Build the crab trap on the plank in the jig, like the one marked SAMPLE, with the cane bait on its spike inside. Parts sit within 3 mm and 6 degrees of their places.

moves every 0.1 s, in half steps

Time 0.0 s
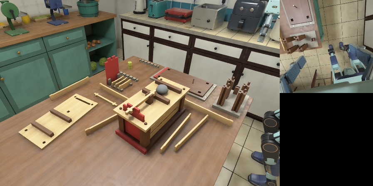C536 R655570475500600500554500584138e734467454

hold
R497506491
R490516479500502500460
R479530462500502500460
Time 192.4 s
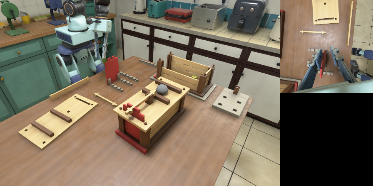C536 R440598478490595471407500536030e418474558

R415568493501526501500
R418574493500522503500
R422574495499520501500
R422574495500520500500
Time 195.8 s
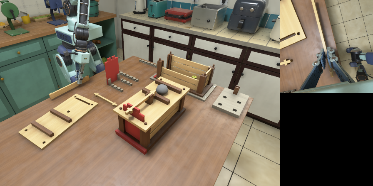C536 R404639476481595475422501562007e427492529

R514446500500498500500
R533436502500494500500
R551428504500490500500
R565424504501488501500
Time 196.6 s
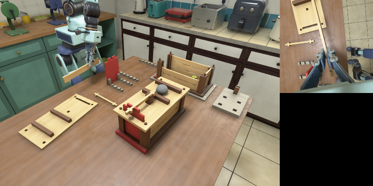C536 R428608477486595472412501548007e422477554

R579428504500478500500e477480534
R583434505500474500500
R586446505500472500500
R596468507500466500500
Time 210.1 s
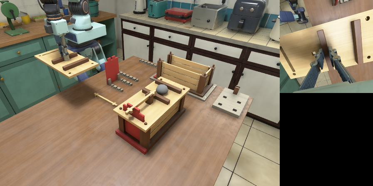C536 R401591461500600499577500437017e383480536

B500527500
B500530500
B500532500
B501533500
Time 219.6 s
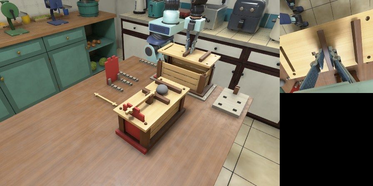C536 R573599500500600500578500438017e554485574

R488500464
R486500463
R486500463497500500500
R486504466
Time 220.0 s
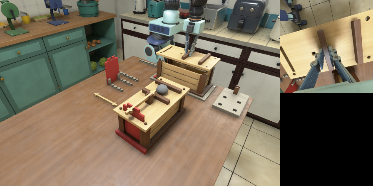C536 R570599492500600500578500438017e553489569

R489510472
R492514477
R496516487
R499514496
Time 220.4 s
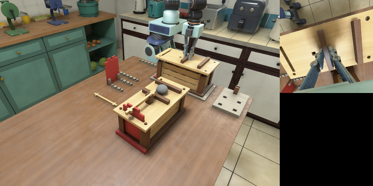C536 R568603487500600500578500437017e552493565

R500514500
R500516503
R501516501
R501514501
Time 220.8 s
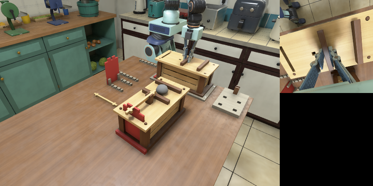C536 R568607487500600499578500437017e552494563

hold
R500500500
hold
hold
R500500500500500500513
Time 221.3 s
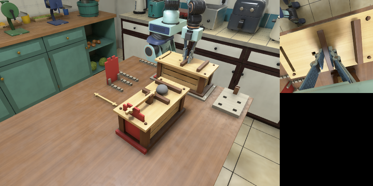C536 R568608488500600499578500437017e552495563

hold
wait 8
R500502500
hold
hold
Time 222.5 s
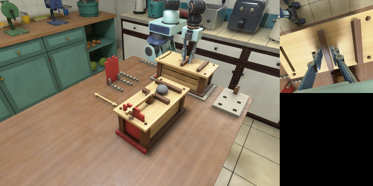C536 R568608488500600499578500437031e552495563

R499484501
R493464501500502500500
R470456501501514499500
R442458501501530499500
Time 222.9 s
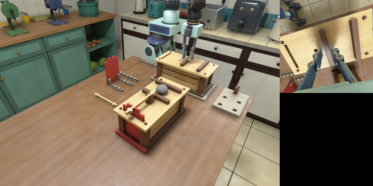C536 R566602488500600500575500434031e551493565

R418472499503546497500
R412482499503558497500
R414492500501562496500
R419496500501562496500
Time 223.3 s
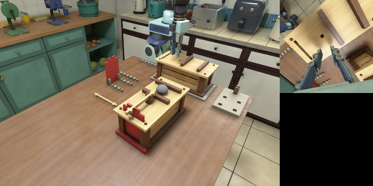C536 R548597488503600500543499410031e545491568

R425498500501562496500
R428498500501562496500
R431498500501560496500
R434498501500560497500
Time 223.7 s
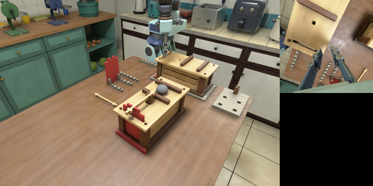C536 R532597488507600499498499400031e541492568

R435498499500560497500
R436498501499560496500
R438500499499560496500
R435498499497562497500
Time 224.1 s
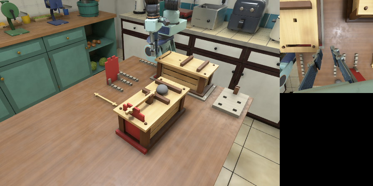C536 R517596488509599495453500412031e537493569

R435498499497562497500
R436498501497560497500
R436500501497560497500
R436498501496562499500
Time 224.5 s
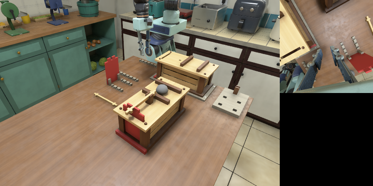C536 R503596489507599489418500443031e534493569

R435498499496562499500
R434498498494562500500
R432498499494560500500
R431498500494560500500
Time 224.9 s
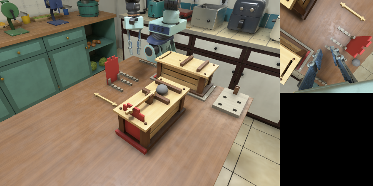C536 R489595489502599483401500486031e532494569

R426498502496562501500
R425498500496560501500
R421498499496560501500
R418500499496558501500
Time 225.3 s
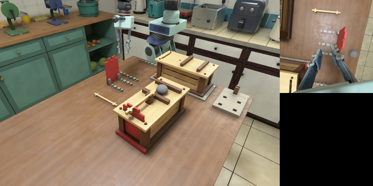C536 R472595489493598481405500532031e530498567

R422500500496550501500
R436500501497538503500
R453502501497526503500
R469506500499518501500
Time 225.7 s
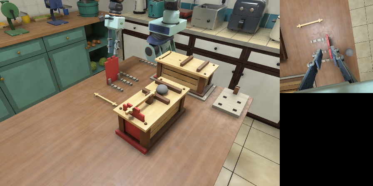C536 R458595489487597482419500559031e526504563

R482504501
hold
hold
hold
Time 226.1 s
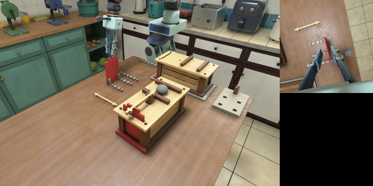C536 R456596489486597482422500562031e525506563

R501518499
R499534499500502500500
R499548499
R499548499
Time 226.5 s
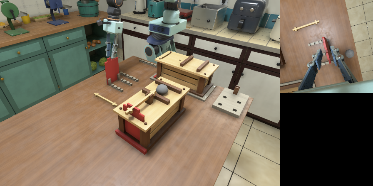C536 R455602489486597482422500563031e524508561

R500542500
R500530500
R500514500
hold
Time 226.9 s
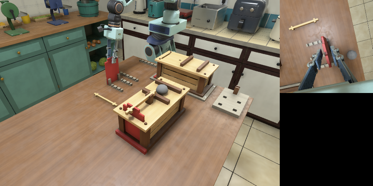C536 R455609489486597482422500563031e524511560

R501500501
R501500501500500500469
hold
hold
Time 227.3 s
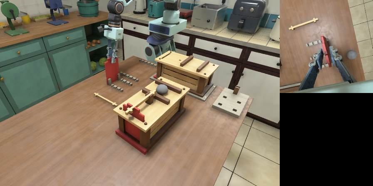C536 R456609489486597482422500563018e524510560

hold
hold
hold
hold
hold
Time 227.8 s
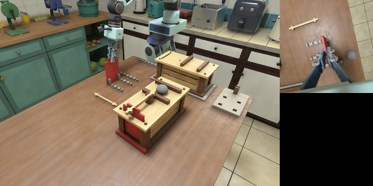C536 R456609489486597482422500563007e524510560

R499486499
R499468499
R500452500
R504444501
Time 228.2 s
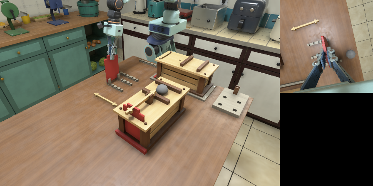C536 R455603489486597482422500563007e524508561

R523434506
R545428512
R569436519
R586448522
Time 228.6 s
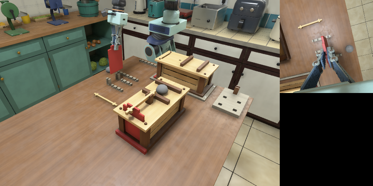C536 R464589491485597481422500563007e532497566

R594458525
R593464527
R596466527
R597464525
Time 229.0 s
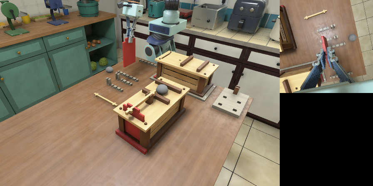C536 R485580497485597481422500563007e546484576

R597464525
R597466528
R596466527
R596468527
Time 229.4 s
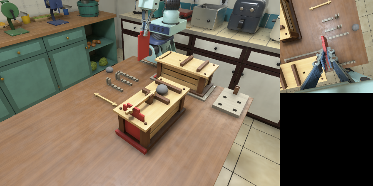C536 R507572502485597481422500563007e557475588

R597470525
R597474525
R594482525
R590492524
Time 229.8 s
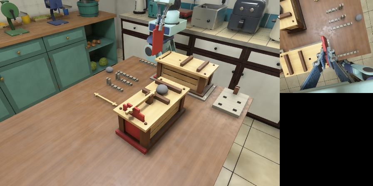C536 R528567508485597482422500563007e563470600

R575502519
R552512513
R530520507
R511520503500498500500
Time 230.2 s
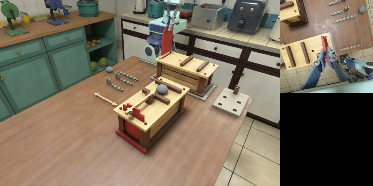C536 R540569511486597482422500563007e565469604

R501512501
R500504500
hold
hold
R497502500
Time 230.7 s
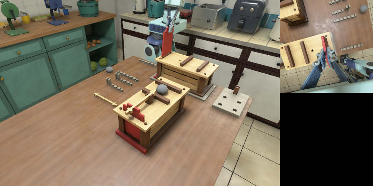C536 R541571511486597482422500562007e565469604

R497506500
R497512500
R500516500
R500518500
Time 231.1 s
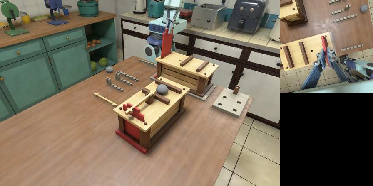C536 R540573511486597482422500562007e565469603

R500522500
R500532500
R500544500
R500550500
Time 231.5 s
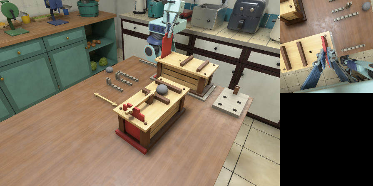C536 R540579511486597482422500562007e566471599

R500552500
R500552503
R499552501
R500552500
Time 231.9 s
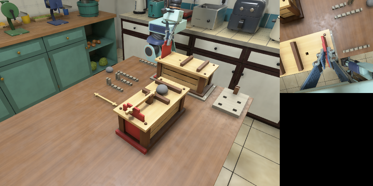C536 R540592511486597481422500562007e567473593

R500550500
R501546501
R500538500
R500528500
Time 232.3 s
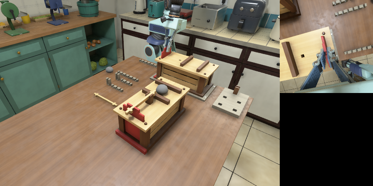C536 R540602511486597482422500562007e568476587

R500520500
hold
hold
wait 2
R499502501500500500514
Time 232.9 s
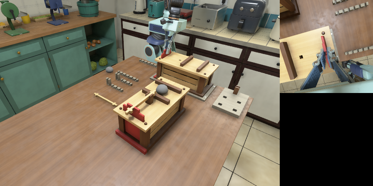C536 R540604511486597482422500562007e568477586

hold
R500502500
hold
hold
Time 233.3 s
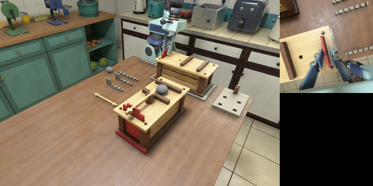C536 R540605511486597482422500562021e568477586

hold
R500480500
R499460501
R493438501
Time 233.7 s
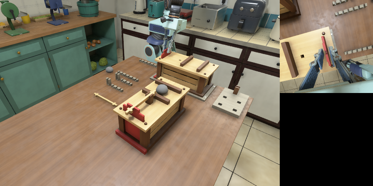C536 R540602511486597482422500562021e568475588

R479430501500500500540
R445454503501494499540
R411488509506488497540
R394512511507484496540
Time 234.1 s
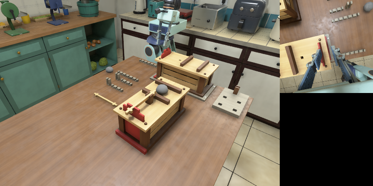C536 R529591512487598482419500559041e562473593

R397526511506484494537
R401536510506482497500
R404542510506482497500
R405546511507482496500
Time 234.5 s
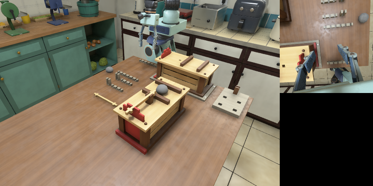C536 R506598515493599486412500547078e551478584

R405546511506482497500e430536465
R407548510506482497500
R404548510506482497500
R404550510507482499500
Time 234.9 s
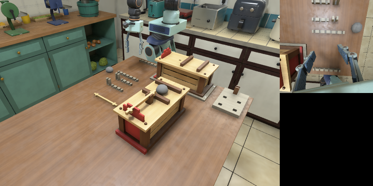C536 R485609517498600491406501535078e535487576

R407548510507482499500
R405548511506482500500
R402548511506484500500
R405548511506486500500
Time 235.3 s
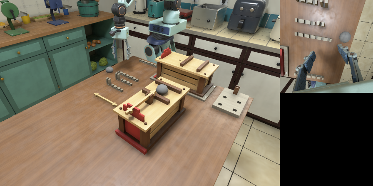C536 R464619520500600497402501522078e519501571

R412546507503488500500
R424540507503490500500
R438532508501492501500
R455522505501494501500
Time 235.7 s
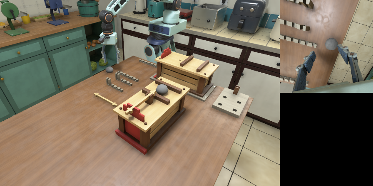C536 R448628522501600500401501514078e507515569

R467516504
R484508501
hold
hold
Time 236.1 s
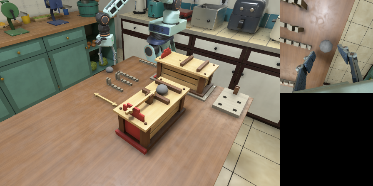C536 R443630523501600500401501512078e505518569

hold
R499518499499498501500
R500536497
R500548497
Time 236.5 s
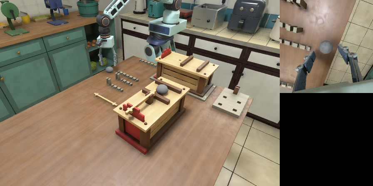C536 R443634522501600500401501512078e504520569

R500550497
R500542500
R500528500
R500514500
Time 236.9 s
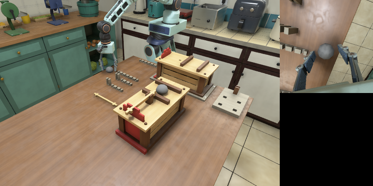C536 R443643522501600500401501512078e502526567

hold
hold
R500500500500500500460
R500500500500500500460
R500500500500500500460
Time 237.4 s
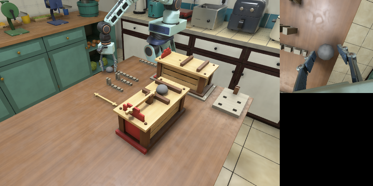C536 R443644522500600499401500512070e502526567

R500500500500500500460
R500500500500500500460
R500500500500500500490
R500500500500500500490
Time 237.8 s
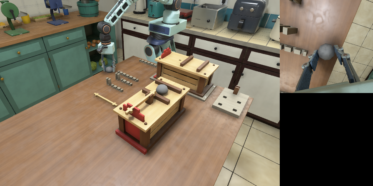C536 R443644522501600499401501512054e502526567

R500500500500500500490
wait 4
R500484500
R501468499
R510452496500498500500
